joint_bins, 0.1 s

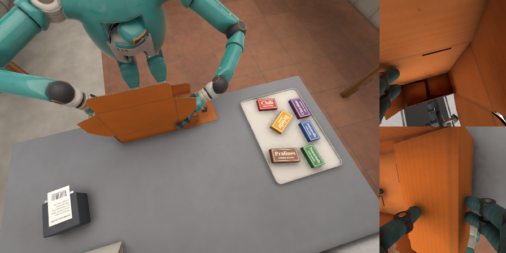R joints 80 70 -61 116 -86 65 -28, 449 -122 78, 1 42 -91, -1 -91 -42, 56, tips 0 -37 146, 12 36 146, -12 36 146. L joints 46 59 -33 100 -67 48 5, 499 114 45, 16 -87 -46, 95 0 32, 112, tips 0 65 146, 12 -64 147, -12 -64 147. Torso joints 422. Base. Camera 862 90 753, -39 9 -92, 26 96 -1

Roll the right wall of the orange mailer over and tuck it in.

131 125 126 127 125 133 132 78 128 128 128 128 128 128 128 128 128 128 128 128 128 128 128 128 224 128 128 128 128 128 128 128 128 128 128 128 128 128
